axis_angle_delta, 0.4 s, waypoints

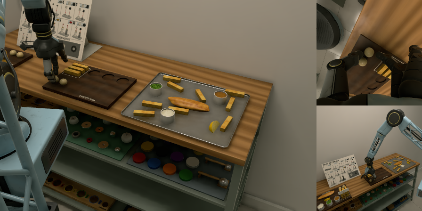R 686 145 917, 5 1 -100, 98 17 5, 35, tips 0 -30 176, 30 113 166, 0 29 178, -30 113 166. Camera -404 -405 1600, 80 8 -60, 10 -99 1

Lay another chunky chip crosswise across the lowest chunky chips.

position: 0.0 0.0 1.9; gripper: 4.0; thumb: 0.0 -0.2 0.0; index: 0.0 1.1 -0.9; middle: 0.0 0.2 0.0; ring: 0.0 1.0 -0.8
